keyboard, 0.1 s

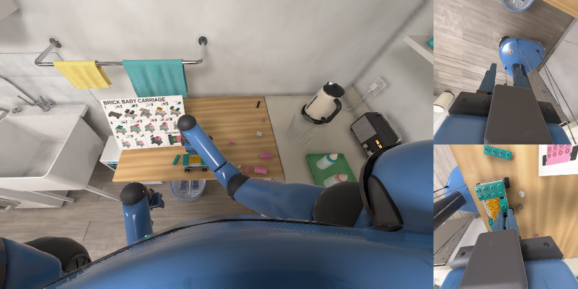R -119 713 389, 0 100 0, -3 0 100, 9. L -270 742 123, 0 100 0, 98 0 17, 40. Base. Head -10 59. Camera 833, 0 86 51, 100 0 0

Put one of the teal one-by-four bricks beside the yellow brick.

R> x9
